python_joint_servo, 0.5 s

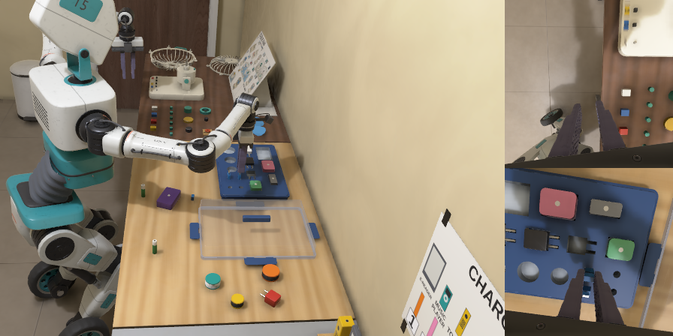R joints 90 50 -79 83 -91 101 60, 523 -320 76, 0 0 -100, -45 -89 0, 17. L joints 136 71 -118 103 -73 102 102, 400 400 162, 1 0 -100, 95 -31 0, 26. Torso joints 210. Base. Camera -403 -1572 1091, 52 66 -55, 82 -56 10
right.servo_j([1.570, 0.864, -1.378, 1.442, -1.594, 1.763, 1.046])
right.gripper.move(0.017)
left.servo_j([2.374, 1.247, -2.064, 1.804, -1.279, 1.781, 1.785])
left.gripper.move(0.026)
torso.move(0.210)
base.move(0.000, 0.000, 0.000)

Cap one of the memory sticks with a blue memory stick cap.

right.servo_j([1.579, 0.877, -1.372, 1.475, -1.583, 1.778, 1.068])
right.gripper.move(0.008)
